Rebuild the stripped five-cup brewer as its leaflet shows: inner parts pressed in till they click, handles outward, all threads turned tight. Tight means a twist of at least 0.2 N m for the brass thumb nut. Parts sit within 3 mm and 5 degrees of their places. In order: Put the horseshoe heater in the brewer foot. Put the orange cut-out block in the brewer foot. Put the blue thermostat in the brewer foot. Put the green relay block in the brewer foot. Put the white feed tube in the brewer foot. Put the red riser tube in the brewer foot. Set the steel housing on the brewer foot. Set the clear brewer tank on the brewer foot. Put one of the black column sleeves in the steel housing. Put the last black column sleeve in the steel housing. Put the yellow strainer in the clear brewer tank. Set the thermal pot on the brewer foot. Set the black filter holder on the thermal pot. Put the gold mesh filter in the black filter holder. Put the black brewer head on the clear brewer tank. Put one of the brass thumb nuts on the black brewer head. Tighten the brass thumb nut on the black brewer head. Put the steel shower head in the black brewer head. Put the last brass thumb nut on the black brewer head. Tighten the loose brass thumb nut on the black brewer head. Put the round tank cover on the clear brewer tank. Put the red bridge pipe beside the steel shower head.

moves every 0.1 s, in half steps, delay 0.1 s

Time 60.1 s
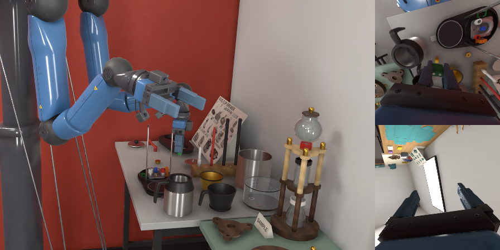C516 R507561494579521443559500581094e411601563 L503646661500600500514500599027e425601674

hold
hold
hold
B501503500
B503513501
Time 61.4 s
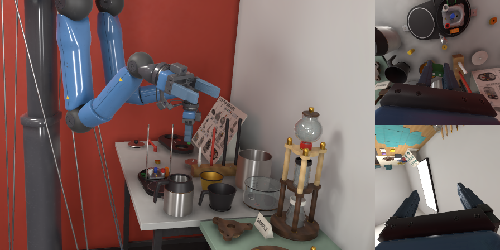C516 R519561531580521444558500582094e422601598 L513646698500600500512501599027e435600709

B507536502
B505524501
B502511500
hold
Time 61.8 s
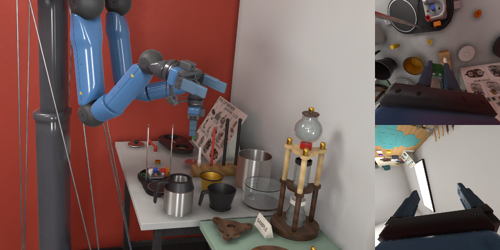C516 R525561547580521444557500582094e427601615 L517646714499600500512501599027e440600725

hold
hold
hold
hold
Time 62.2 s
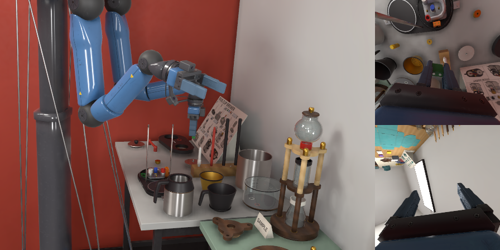C516 R524562546580521444557500582094e427601615 L517645713500600500512500599027e440600726

hold
hold
hold
hold
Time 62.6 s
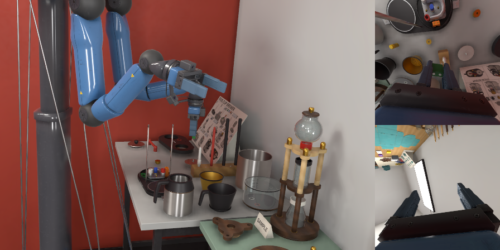C516 R525561548580521444557500582094e427601615 L518646715500600500512500599027e440600726

L487498494500498500500
L471498495500496500500
L448500492500492500500
L428500488500488500500
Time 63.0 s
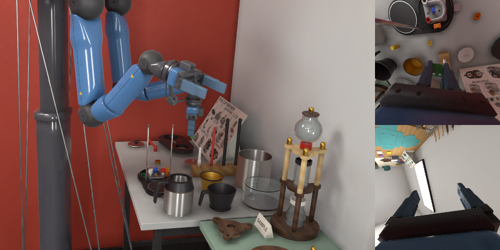C516 R525562547580521444557500582094e427601615 L515645713500600500510500599027e437601726

L407500485500486500500
L395500480500484500500
L395508477500484500500
L403520481499484502500
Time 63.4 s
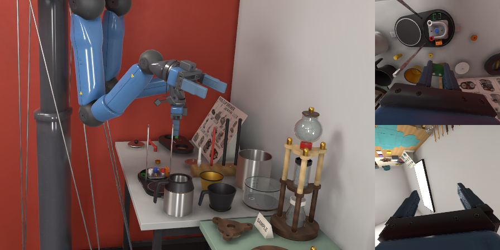C516 R525561547580521444557500582094e427601615 L495645710500600500500500600027e419600730

L416542484499482502500
L426562487499482502500
L435578489499484502500
L445586489500484500500
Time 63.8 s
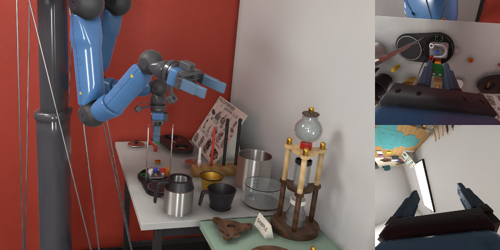C516 R524561547580521444557500582094e427601615 L476654706500600500487499599027e404596739

L455584492500486500500
L467576494500490500500
L479564494498494499500
L490554497
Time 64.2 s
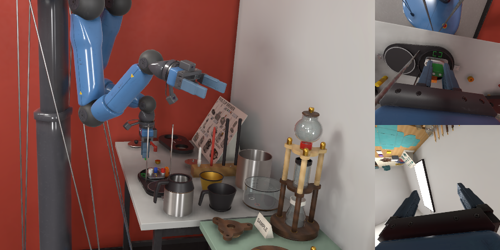C516 R524561547580521444557500582094e427601615 L466673705499600501476499597027e401594746

L497546500
L500538500
L500526500
L499514502
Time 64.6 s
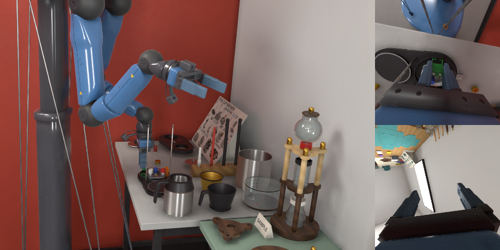C516 R525561547580521444557500582094e427601615 L465683704500600500475500597027e403595745

L500506500
hold
hold
hold
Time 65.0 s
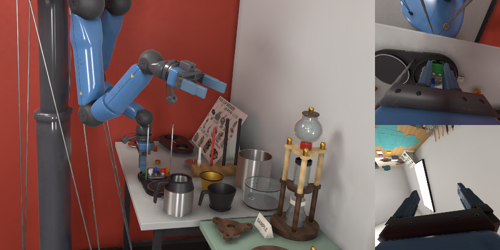C516 R524561547580521444557500582094e427601615 L465686704500600500475500597027e404595745

L500502500
L499504502
L500508503
L500512503502498501500
L500514500
